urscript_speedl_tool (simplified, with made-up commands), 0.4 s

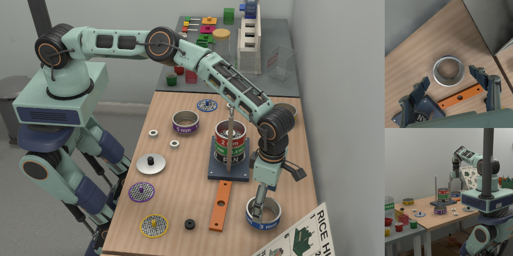R 182 863 717, 0 100 0, -45 0 -89, 114. Base. Camera 934, -1 64 77, 100 2 0

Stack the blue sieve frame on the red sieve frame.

speedl(in_tool([-0.001, -0.001, 0.044, -0.01, -0.01, 0.00]), a=5)
rq_move(44)
set_base([0.000, 0.000, 0.000])
